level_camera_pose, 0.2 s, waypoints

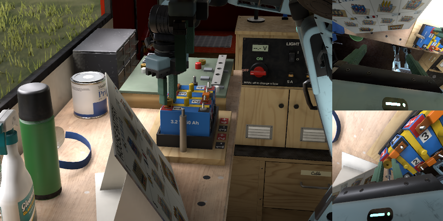R -3 520 1324, 0 100 0, 70 0 71, 23. L 33 325 1060, 0 100 0, 17 0 99, 110. Base. Camera 669, -1 39 92, 100 2 0
R499630581500600500570500571023 L508581515500600500517500599110 B500500500

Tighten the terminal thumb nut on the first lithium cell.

R499630581500600500572500570038
